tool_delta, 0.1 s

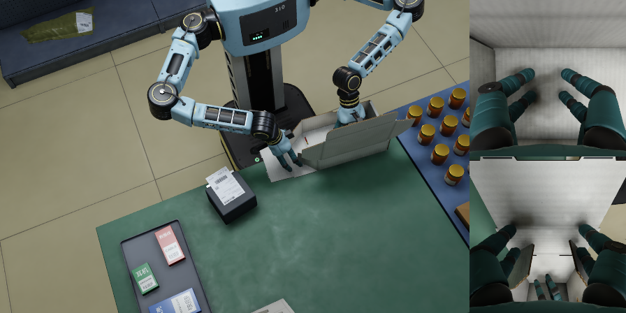R -1 1562 899, 33 94 9, -27 1 96, 83, tips 19 -50 131, 19 49 131, -19 51 131, -19 -50 131. L 210 1562 941, 11 90 -41, -97 0 -25, 34, tips 18 25 131, 19 -25 131, -19 -25 131, -19 25 131. Base. Camera 2368, -10 86 50, 99 12 0

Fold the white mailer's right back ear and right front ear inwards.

R500499501500500500501t500500500i500500500m500496500r500500500 L495500510500500500501t500501500i500499500m500494502r500512503 B500500500
